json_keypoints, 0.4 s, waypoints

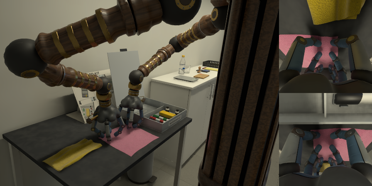R 477 -56 21, 1 17 -99, -69 72 12, 52, tips 0 -38 175, 34 0 174, 0 34 174, -33 0 174. L 479 95 20, 0 -17 -98, 72 68 -12, 47, tips 0 35 175, 31 0 173, 0 -32 173, -32 0 173. Base. Camera -205 799 560, 56 -78 -30, -80 -60 6
{"right": {"points": [475.7, -75.9, 139.7, 501.7, -81.3, 17.3, 452.4, -29.8, 25.6], "thumb": [0.0, -37.5, 175.4], "index": [34.4, 0.4, 174.4], "middle": [0.1, 33.8, 174.2], "ring": [-33.3, 0.0, 174.2]}, "left": {"points": [479.4, 116.0, 137.8, 503.5, 118.2, 15.6, 454.6, 72.4, 23.7], "thumb": [0.0, 35.4, 174.6], "index": [31.2, -0.3, 173.2], "middle": [-0.1, -31.7, 173.0], "ring": [-31.8, 0.2, 173.1]}, "base": [0.0, 0.0, 0.000]}

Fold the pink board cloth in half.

{"right": {"points": [475.4, -76.2, 138.7, 500.1, -86.1, 16.5, 452.1, -35.5, 22.8], "thumb": [0.0, -35.9, 178.8], "index": [34.2, 0.1, 178.8], "middle": [0.1, 34.0, 178.7], "ring": [-33.9, 0.0, 178.6]}, "left": {"points": [479.6, 115.6, 136.8, 491.8, 112.0, 16.2, 466.4, 88.1, 19.5], "thumb": [0.0, 19.6, 170.4], "index": [12.9, -0.2, 167.2], "middle": [-0.1, -13.3, 167.2], "ring": [-13.1, 0.2, 167.3]}, "base": [0.0, -0.1, 0.000]}
